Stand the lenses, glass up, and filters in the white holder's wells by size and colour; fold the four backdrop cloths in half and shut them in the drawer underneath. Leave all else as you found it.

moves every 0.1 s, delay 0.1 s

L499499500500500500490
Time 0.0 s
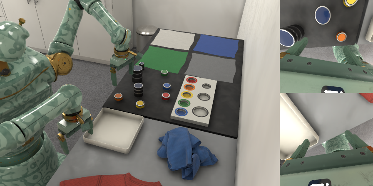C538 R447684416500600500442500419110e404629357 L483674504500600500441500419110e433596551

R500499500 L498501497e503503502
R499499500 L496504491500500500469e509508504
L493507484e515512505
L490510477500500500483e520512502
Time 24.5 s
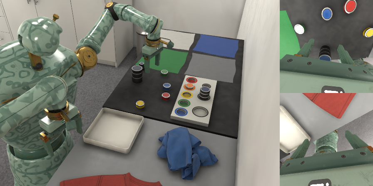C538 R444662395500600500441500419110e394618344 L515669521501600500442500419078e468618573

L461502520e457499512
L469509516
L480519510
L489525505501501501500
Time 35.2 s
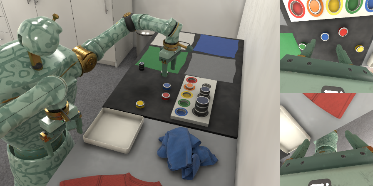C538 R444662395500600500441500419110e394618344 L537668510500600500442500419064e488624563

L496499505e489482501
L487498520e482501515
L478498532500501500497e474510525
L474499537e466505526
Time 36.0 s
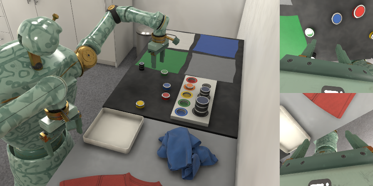C538 R444662395500600500441500419110e394618344 L522668532501600499441500419061e462622577

L473498538501500501496e458498510
L474499538e460500508
L476501536e463503507
L478508531e469508506
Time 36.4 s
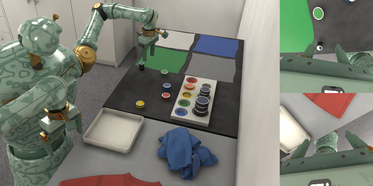C538 R444662395500600500441500419110e394618344 L510668548501600500442500419057e444622582

L484517522e479513505
L492527512e490516505
L497532504e498518505
L499530501500500500500
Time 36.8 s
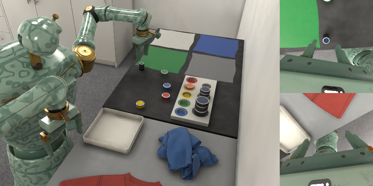C538 R444662395500600500441500419110e394618344 L505675556500600500442500419057e438628584

L500524500
L499518500
L499512500
L500505500
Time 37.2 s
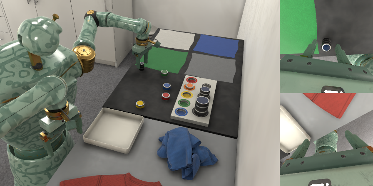C538 R444662395500600500441500419110e394618344 L504688556500600500442500419057e438634585

hold
hold
L499499500500500500497
hold
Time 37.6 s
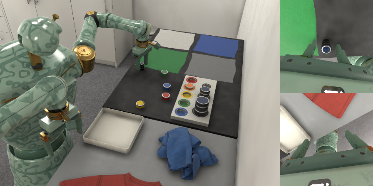C538 R444662395500600500441500419110e394618344 L505688556500600500442500419056e438634585

L499500500500500500497
hold
L500499501500500500497
L500499501
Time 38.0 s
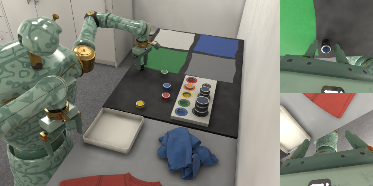C538 R444662395500600500441500419110e394618344 L505689556500600500442500419051e438634585

L500500500500500500497
hold
L499499500500500500497
hold
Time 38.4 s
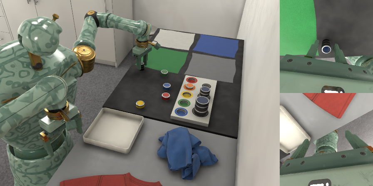C538 R444662395500600500441500419110e394618344 L505689556500600500442500419045e438634585

L499499500500500500497
L500500500
L500500500500500500497
hold
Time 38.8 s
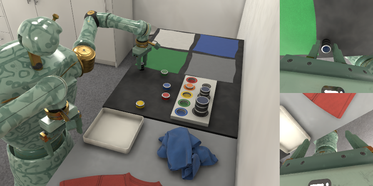C538 R444662395500600500441500419110e394618344 L505688556500600500442500419036e438633585

L499499500500500500497
hold
L500500501500500500497
hold
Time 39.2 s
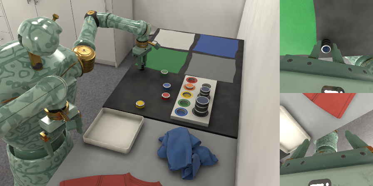C538 R444662395500600500441500419110e394618344 L504688556500600500442500419033e438633585

L500499500500500500497
hold
L499499500500500500497
hold
hold
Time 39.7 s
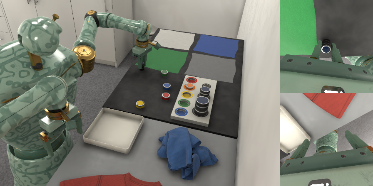C538 R444662395500600500441500419110e394618344 L505688556500600500442500419028e438633585

L500500500500500500497
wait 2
L500492501e500499500
L500483500e499497500
L502477499
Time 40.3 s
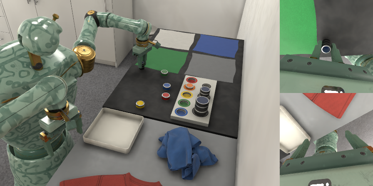C538 R444662395500600500441500419110e394618344 L505685556500600500442500419028e439633585

L507475496
L519482489
L530492483
L537498480e544503494
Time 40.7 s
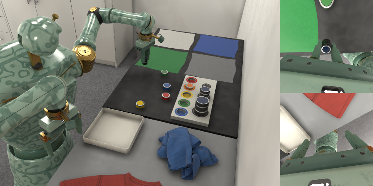C538 R444662395500600500441500419110e394618344 L513677552499600500441500419028e448628583

L538500479e545508492
L539500478500500499500e544510490
L539500478e545513487
L539500478e545518484
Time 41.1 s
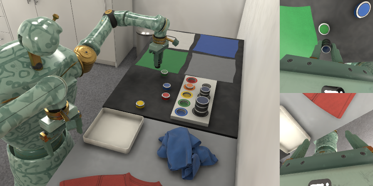C538 R444662395500600500441500419110e394618344 L530677542499600500441499419028e468632578

L539500478
L540499477
L539499478
L539501479e544544463
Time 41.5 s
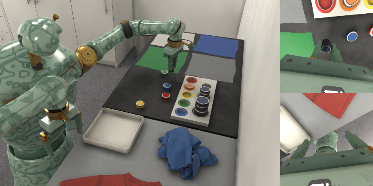C538 R444662395500600500441500419110e394618344 L547677533499600500441499419028e489647568

L541501478e540526458
L541497475e535507457
L540497476e530499457
L540497478501500498500e527495455
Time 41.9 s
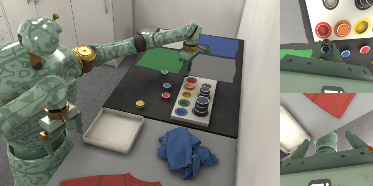C538 R444662395500600500441500419110e394618344 L562678524498600499442498419028e501653554

L539497478e524491452
L537497479e520487449
L534497481e516483445
L526501486e510482453
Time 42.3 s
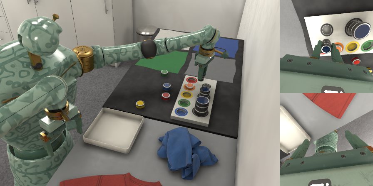C538 R444662395500600500441500419110e394618344 L581678514498600499442498419028e514647526

L518504491
L510507497
L504508500
L502505501
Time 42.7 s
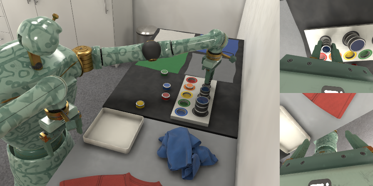C538 R444662395500600500441500419110e394618344 L585682511499600499442499419028e516643516

hold
hold
hold
L498501502
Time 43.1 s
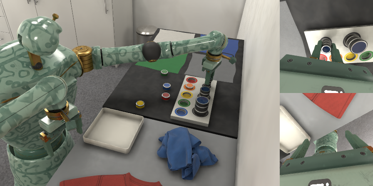C538 R444662395500600500441500419110e394618344 L586682511500600500442500419028e516644517

L497503503
L497503503
L498503501
L499504500
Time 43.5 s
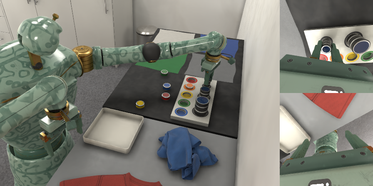C538 R444662395500600500441500419110e394618344 L585684512500600500442500419028e515647520

L500504500
L499504500
L499505500
L499504500
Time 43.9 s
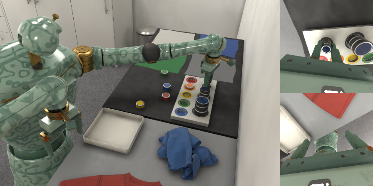C538 R444662395500600500441500419110e394618344 L585686512500600500442500419028e515648521

hold
hold
L500499501
hold
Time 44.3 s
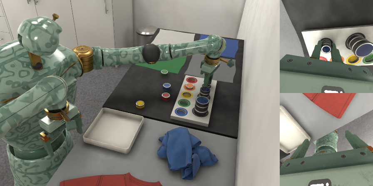C538 R444662395500600500441500419110e394618344 L585687512500600500442500419028e515649521

hold
L499499500500500500516
hold
hold
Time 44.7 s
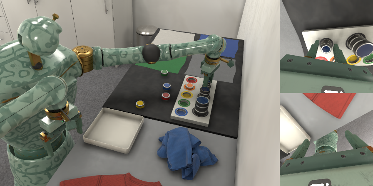C538 R444662395500600500441500419110e394618344 L585687512500600500442500419044e515649521

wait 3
L499492500
L499483501
L494478504
L488479507500500499504
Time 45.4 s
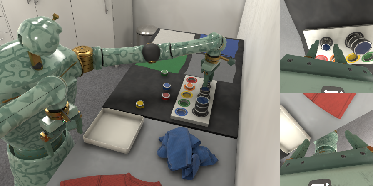C538 R444662395500600500441500419110e394618344 L584682512500600500442499419044e515646521

L478486515e490507544
L466494522500500500505e481504562
L459501526
L457502525499500502503
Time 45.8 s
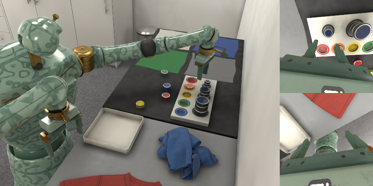C538 R444662395500600500441500419110e394618344 L574677519502600501442502419051e507649545

L458501524
L459500525499500502503
L459500526
L459500525500500502503
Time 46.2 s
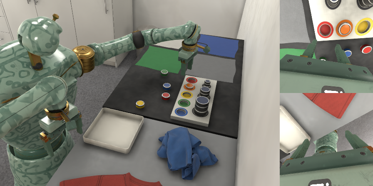C538 R444662395500600500441500419110e394618344 L556677530502600500442501419057e493648564

L459500525
L461501524
L468508520
L477515514
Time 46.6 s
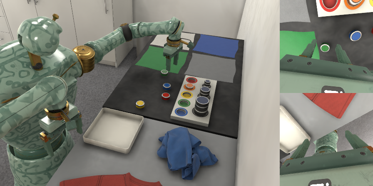C538 R444662395500600500441500419110e394618344 L541678539501600501442501419060e481645573

L487520508
L495522503499500501503
L498519501e495505503
L499514500
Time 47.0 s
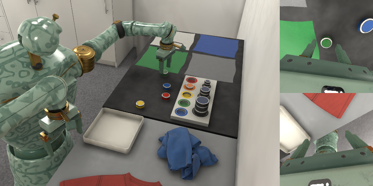C538 R444662395500600500441500419110e394618344 L535686543500600500442500419062e473644578

L499507500
hold
hold
L500499501
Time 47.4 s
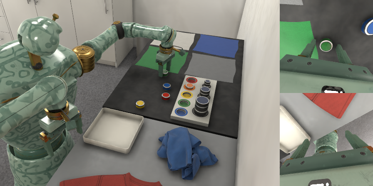C538 R444662395500600500441500419110e394618344 L534690543500600500442500419063e473645578

hold
hold
hold
L500499500500500499497
hold
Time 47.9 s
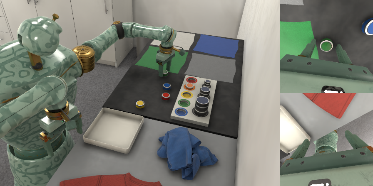C538 R444662395500600500441500419110e394618344 L535690543500600500442500419060e472645578

L499500500500500500497
hold
L499499500500500500497
hold
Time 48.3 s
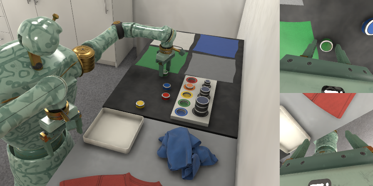C538 R444662395500600500441500419110e394618344 L535690543500600500442500419054e472645579

L500499500500500500497
L500500500
L499500500500500500497
hold
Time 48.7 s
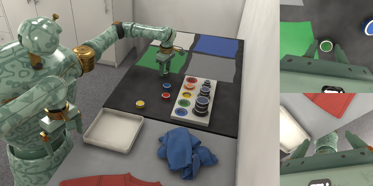C538 R444662395500600500441500419110e394618344 L535690543500600500442500419048e472645578

L500499500500500500497
hold
L500499500500500500497
L499499501
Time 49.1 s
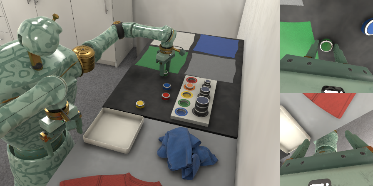C538 R444662395500600500441500419110e394618344 L535690543500600500442500419042e473645578

L499500501500500500497
hold
L500499500500500500497
hold
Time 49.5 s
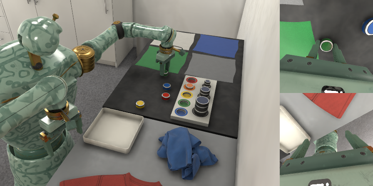C538 R444662395500600500441500419110e394618344 L535690543500600500442500419037e472645578

L499499500500500500497
hold
L500499500500500500497
hold
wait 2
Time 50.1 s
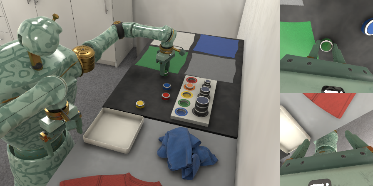C538 R444662395500600500441500419110e394618344 L535690543500600500442500419037e473645578

L499492500
L499483500
L500476496
L503475490
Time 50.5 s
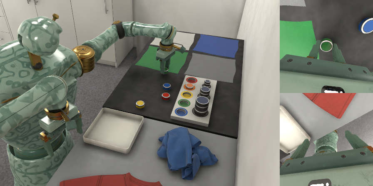C538 R444662395500600500441500419110e394618344 L535683542500600500442500419037e474644578

L507483477
L510493464
L512498457
L512499455
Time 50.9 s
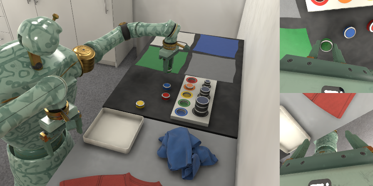C538 R444662395500600500441500419110e394618344 L538679531500600500442500419037e481645573

L512499455
L512499455
L512499454e528505469
L512499455500500499500
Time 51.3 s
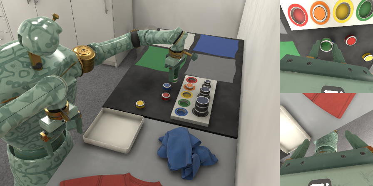C538 R444662395500600500441500419110e394618344 L545679508499600500442500419037e499649557

L512499455
L512500456
L512499458e518496466
L510499462
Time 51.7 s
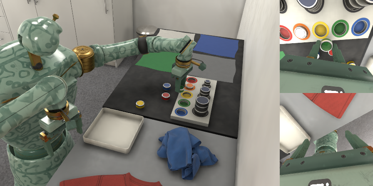C538 R444662395500600500441500419110e394618344 L550679489499600500442500419037e509649542

L508502471
L505507480
L503511491
L501511498
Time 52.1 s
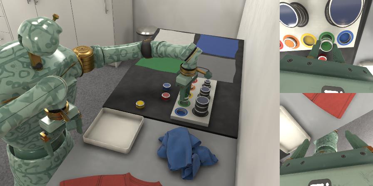C538 R444662395500600500441500419110e394618344 L553682479500600500442500419037e512650534

L499507501
hold
hold
hold
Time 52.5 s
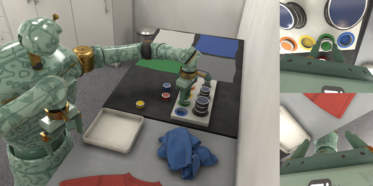C538 R444662395500600500441500419110e394618344 L553684479500600500442500419037e512651534

L500500500
L501501500
L500502501
L500502501
L500502500
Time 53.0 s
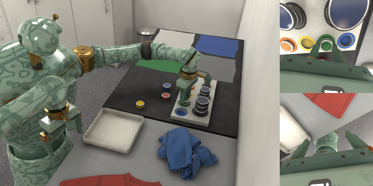C538 R444662395500600500441500419110e394618344 L553685479500600500442500419037e512652534

L499504500
L499505500
L499505501
L499503501
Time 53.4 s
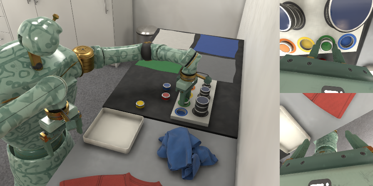C538 R444662395500600500441500419110e394618344 L553687479500600500442500419037e512653534

L500501500
L500500500
hold
hold
L499499500500500500511
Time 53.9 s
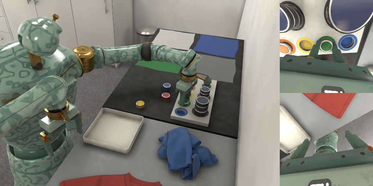C538 R444662395500600500441500419110e394618344 L554688479500600500442500419037e512653534

hold
hold
hold
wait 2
L499493501
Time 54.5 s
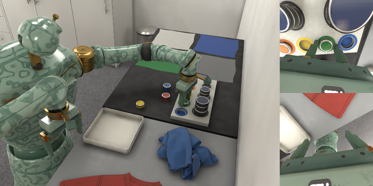C538 R444662395500600500441500419110e394618344 L553688479500600500442500419048e512653534

L499486501
L496481503
L491481506500500500505
L482487513
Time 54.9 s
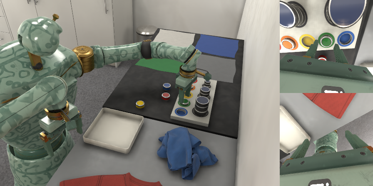C538 R444662395500600500441500419110e394618344 L552681480500600500442500419048e511649536

L473494519500500500508
L468498522
L468501522
L474506519
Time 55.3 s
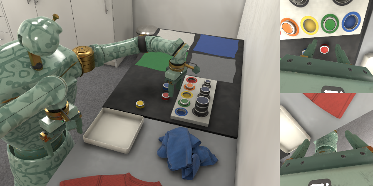C538 R444662395500600500441500419110e394618344 L539680489501600500442500419056e505648549

L480511514
L489515507
L495518503500500501503
L498516501
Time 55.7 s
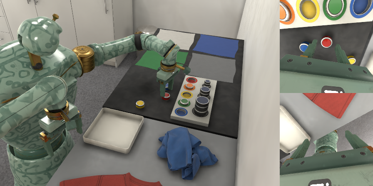C538 R444662395500600500441500419110e394618344 L534685493500600500442500419056e502649554

L499512501
L499506500
L500501500
hold
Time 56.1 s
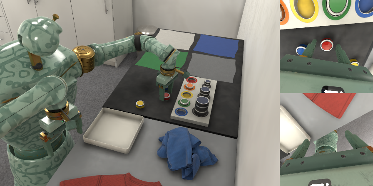C538 R444662395500600500441500419110e394618344 L534689493500600500442500419059e501651555

hold
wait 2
L499499500500500500497
hold
L499500500500500500497
